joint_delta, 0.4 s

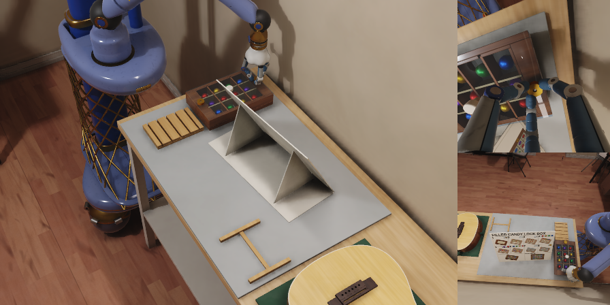R joints -49 46 -1 83 0 52 6, 417 406 79, 0 -1 -100, 73 68 -1, 18, tips 0 -16 146, 18 8 146, -14 2 144. Torso joints 532. Base. Camera 1755 -521 1441, -58 35 -73, 52 86 0

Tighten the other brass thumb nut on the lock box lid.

R498500498500502499507499t500499500i501500501m499500500 B500500500
